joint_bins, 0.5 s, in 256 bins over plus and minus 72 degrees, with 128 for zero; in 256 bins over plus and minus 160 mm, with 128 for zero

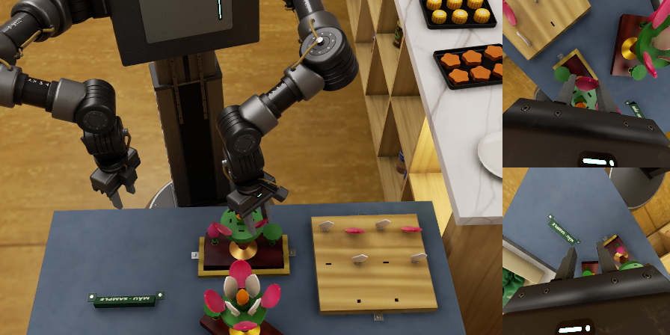R joints 107 34 -116 121 -69 4 129, 452 -232 265, 0 1 -100, -72 69 1, 38. L joints 94 1 -115 86 -71 -6 23, 556 59 187, 20 10 -97, 47 -89 0, 37. Torso joints 864. Base. Camera 1326 -139 1382, -61 14 -78, 25 97 -2

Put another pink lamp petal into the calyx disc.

128 128 128 128 128 128 128 88 127 127 128 127 128 126 130 76 128 128 128 128
